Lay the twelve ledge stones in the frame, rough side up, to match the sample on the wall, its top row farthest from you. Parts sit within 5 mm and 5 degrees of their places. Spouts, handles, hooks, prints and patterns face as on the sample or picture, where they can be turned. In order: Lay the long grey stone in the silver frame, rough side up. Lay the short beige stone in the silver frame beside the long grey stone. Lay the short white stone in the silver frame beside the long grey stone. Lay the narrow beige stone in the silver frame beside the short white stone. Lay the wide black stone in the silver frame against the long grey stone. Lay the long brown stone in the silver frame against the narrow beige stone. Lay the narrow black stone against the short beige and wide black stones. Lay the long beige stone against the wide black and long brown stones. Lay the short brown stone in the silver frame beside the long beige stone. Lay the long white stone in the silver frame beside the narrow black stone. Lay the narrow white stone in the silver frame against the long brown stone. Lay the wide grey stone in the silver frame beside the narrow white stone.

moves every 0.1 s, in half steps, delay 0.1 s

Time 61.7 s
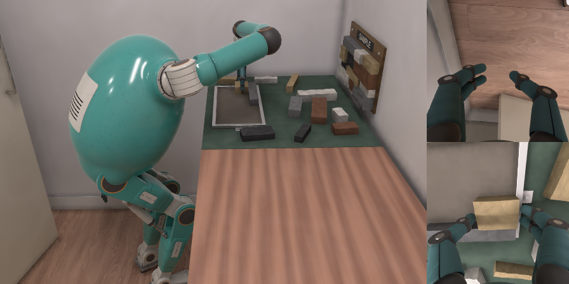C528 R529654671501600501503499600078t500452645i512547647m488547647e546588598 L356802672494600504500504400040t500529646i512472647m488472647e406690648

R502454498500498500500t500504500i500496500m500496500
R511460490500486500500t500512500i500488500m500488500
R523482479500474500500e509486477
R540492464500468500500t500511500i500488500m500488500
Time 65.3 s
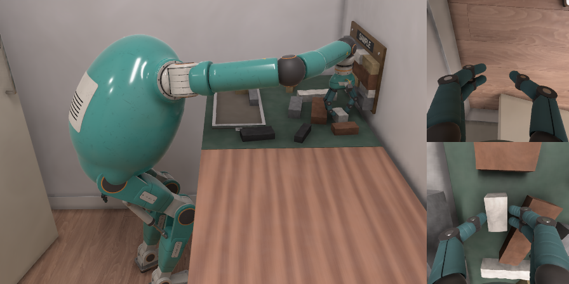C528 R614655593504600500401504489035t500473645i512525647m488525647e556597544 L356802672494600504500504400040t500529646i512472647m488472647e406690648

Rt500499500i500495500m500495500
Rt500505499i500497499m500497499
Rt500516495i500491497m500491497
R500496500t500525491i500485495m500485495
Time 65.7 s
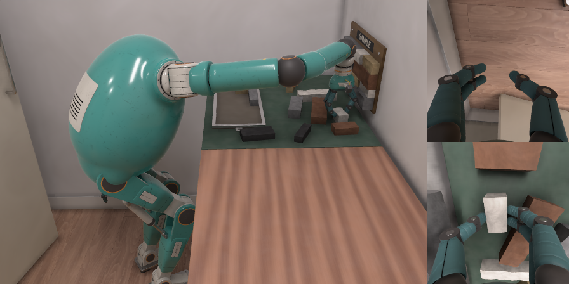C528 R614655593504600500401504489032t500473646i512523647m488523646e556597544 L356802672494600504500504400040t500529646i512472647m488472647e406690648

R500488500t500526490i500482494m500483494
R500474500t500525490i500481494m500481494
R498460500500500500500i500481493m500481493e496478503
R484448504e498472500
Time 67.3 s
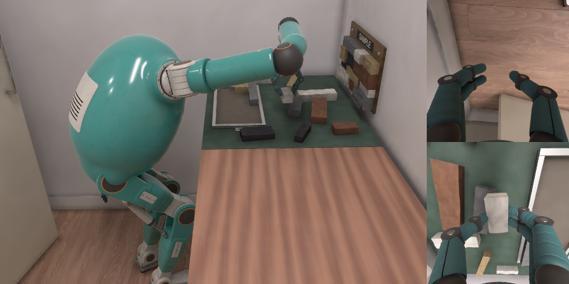C528 R564640611502600500400502498031t500475645i512523647m488523646e552586537 L356802672494600504500504400040t500529646i512472647m488472647e406690648

R406506533
R413510530500504502500
R425510524500504502500
R444510520500504502500
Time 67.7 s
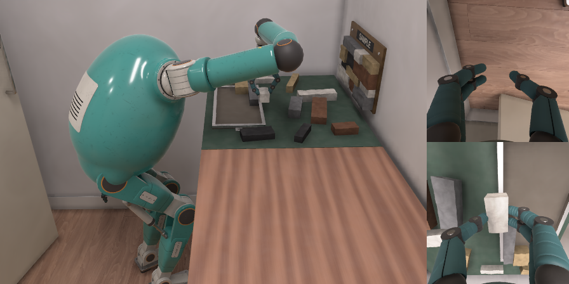C528 R545642618501600499400501502031t500475645i512523647m488523646e554585544 L356802672494600504500504400040t500529646i512472647m488472647e406690648

R461508513
R481502507
hold
R500498500
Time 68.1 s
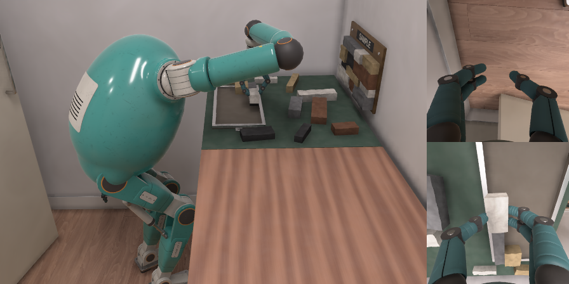C528 R537643621500600500400500503031t500475645i512523647m488523646e555585548 L356802672494600504500504400040t500529646i512472647m488472647e406690648

hold
R500500500
R500510502502500498500
R498522502
R498524502502500498500e501504504
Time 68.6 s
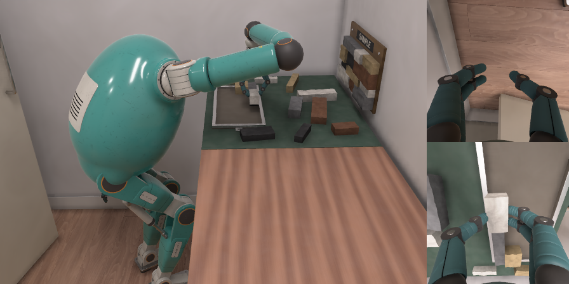C528 R537646621501600500400501503031t500475645i512523647m488523646e555586549 L356802672494600504500504400040t500529646i512472647m488472647e406690648

R498520502
R501524504
R503536506t500519493i500485495m500485495
R505530505t500507498i500495499m500495499
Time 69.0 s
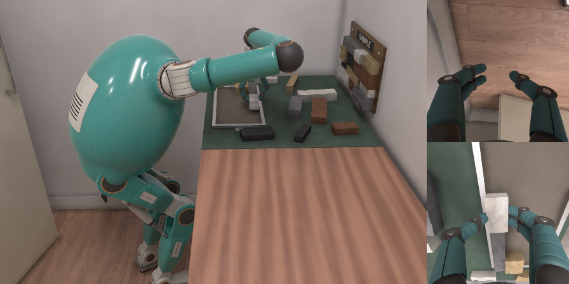C528 R537651622502600501400502503031t500475645i512523647m488523646e555587549 L356802672494600504500504400040t500529646i512472647m488472647e406690648

R507516505t500499500i500501500m500501500
R506504503t500498500i500502500m500502500
Rt500497500i500503500m500503500
Rt500496500i500503500m500503500
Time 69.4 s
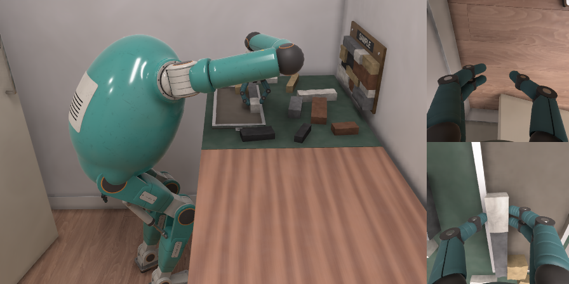C528 R539654622502600501400502503036t500473645i512526647m488526647e556590550 L356802672494600504500504400040t500529646i512472647m488472647e406690648

Ri500503500m500503500
Rt500499500
hold
Rt500499500
Rt500499500
R500496500
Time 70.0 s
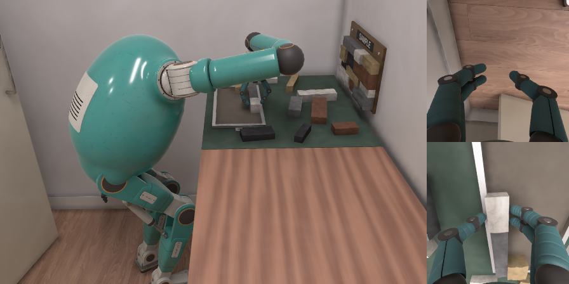C528 R539654623502600501400502503041t500470645i512528647m488528647e556590550 L356802672494600504500504400040t500529646i512472647m488472647e406690648

R500474500
R498456502t500498500i500502500m500502500
R494464515500494500500
R490482532500484500500m500502500
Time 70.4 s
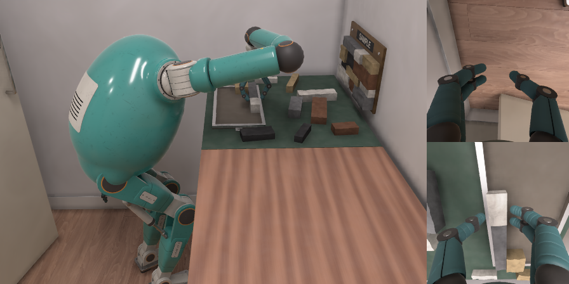C528 R538648623502600501400502502044t500469645i512529647m488529647e555588550 L356802672494600504500504400040t500529646i512472647m488472647e406690648

R483490551498474500500e502494558
R477492568500464500500e500494573
R471492585500456500500e496498589
R469494595500452500500e490504602
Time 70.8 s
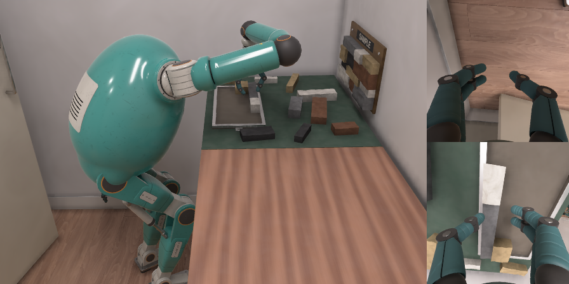C528 R533646638501600501403501476046t500468645i512530647m488531647e555586567 L356802672494600504500504400040t500529646i512472647m488472647e406690648

R467494599500450500500e482502603
R467496597500448500500
R465498598500448500500
R465500598502448500500
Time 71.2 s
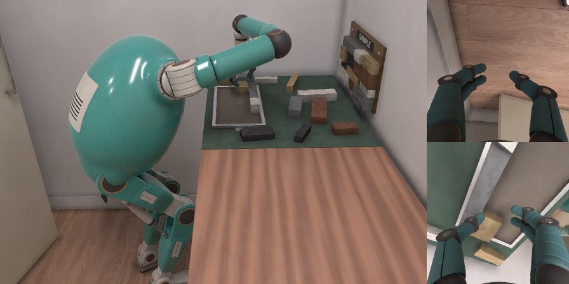C528 R527645657500600500417500444046t500468645i512530647m488531647e552587584 L356802672494600504500504400040t500529646i512472647m488472647e406690648

R465502600502450500500e456510591
R467502599500450500500e447506588
R467504599500448500500e439510587
R467506597502448500500e433512584
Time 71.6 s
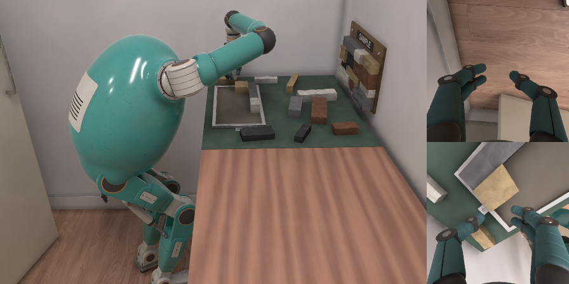C528 R519645681500600499448499415046t500468645i512530647m488531647e538590610 L356802672494600504500504400040t500529646i512472647m488472647e406690648

R469508587502454500500e430512576
R474506576502460500500e430510564
R482506559502470500500e440510550
R487504540502480500500e456506534
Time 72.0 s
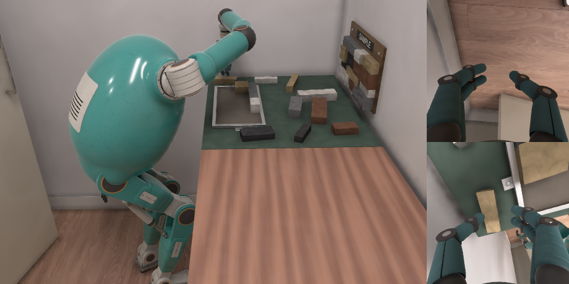C528 R513647697499600499474499403046t500468645i512530647m488531647e526592622 L356802672494600504500504400040t500529646i512472647m488472647e406690648

R495502521502490500500
R499500506
hold
hold
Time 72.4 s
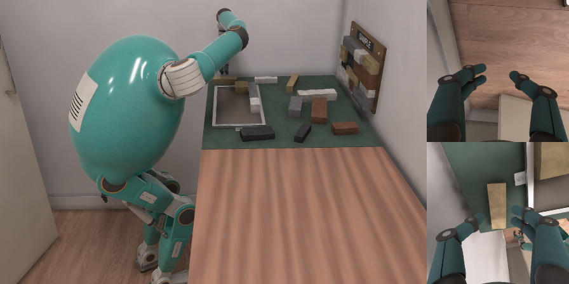C528 R512647701499600500480500402046t500468645i512530647m488531647e520593627 L356802672494600504500504400040t500529646i512472647m488472647e406690648

R496518501
R494538503i500499500m500499500
R494544503t500504499i500496499m500497499
R498536500500500498500t500503500i500496500m500496500
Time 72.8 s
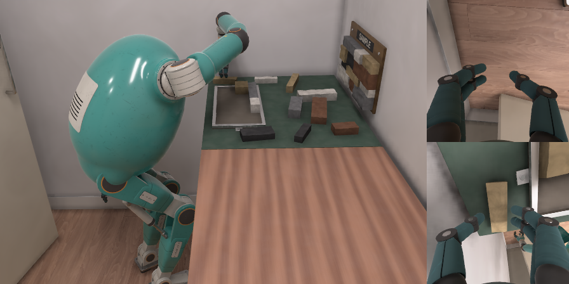C528 R511654701499600500480500402044t500468645i512529647m488530647e520597627 L356802672494600504500504400040t500529646i512472647m488472647e406690648

R500526500t500504500i500495500m500495500
R500516500t500504501i500495500m500495500
Rt500504501i500495500m500495500
R500502500t500504500i500501500m500495500
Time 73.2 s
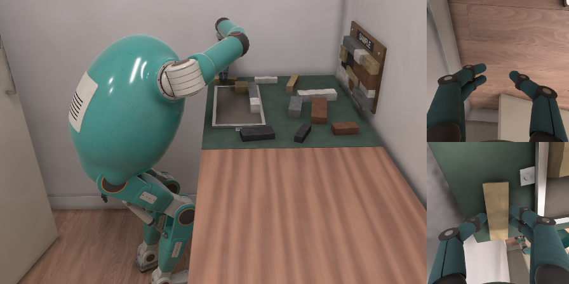C528 R511657701500600500480500402034t500473646i512524647m488524647e521599627 L356802672494600504500504400040t500529646i512472647m488472647e406690648

Rt500501500i500499500m500499500
R502500500t500510497i500492498m500493498
R502496500t500520493i500484495m500486495
R500488500t500525489i500480493m500481493
R500474500t500524490
